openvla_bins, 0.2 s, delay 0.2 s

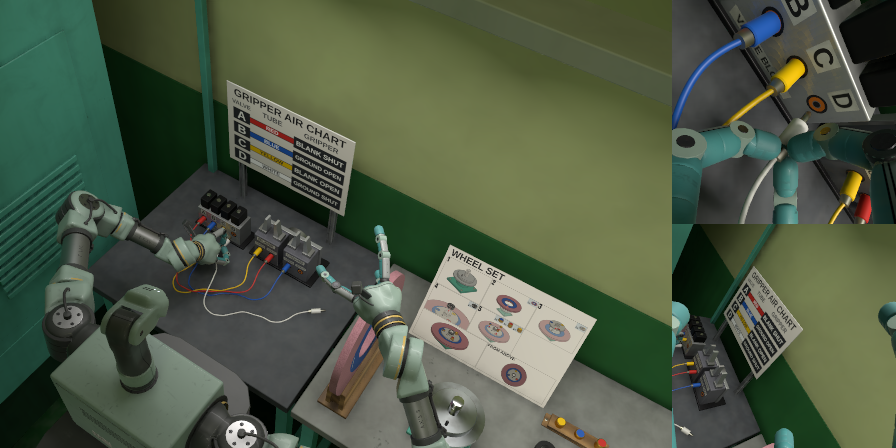R 49 73 1309, -30 -71 64, 95 -26 16, 142, tips 0 -82 147, 71 41 147, -71 41 147. L -344 65 1971, 34 -7 94, 40 -89 -21, 8, tips 0 12 132, 11 -5 132, -11 -5 132. Base. Camera 1637, 9 -63 -77

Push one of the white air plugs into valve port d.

128 128 128 128 128 128 255 128 128 128 128 128 128 128 128 128 131 125 130 128 128 128 0 128 127 128 127 128 128 129 128 128 128 128 128
